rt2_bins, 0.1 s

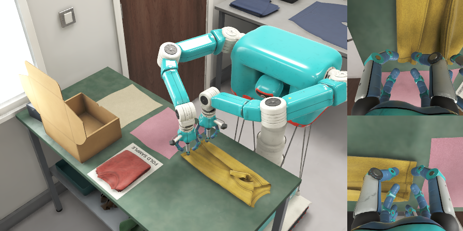R 484 -137 54, -5 0 -100, -70 -71 4, 35, tips 0 -24 123, 24 0 123, 0 24 123, -25 0 123. L 370 -127 55, 6 0 -100, 71 71 4, 36, tips 0 25 123, 25 0 123, 0 -25 123, -25 0 123. Base. Camera 1369 677 1257, -54 -54 -64, -69 72 -3

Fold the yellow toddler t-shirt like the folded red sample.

0 127 129 123 128 128 128 183 128 128 128 128 128 128 128 128 128 128 128 128 128 128 123 128 128 128 182 128 128 128 128 128 128 128 128 128 128 128 128 128 128 128
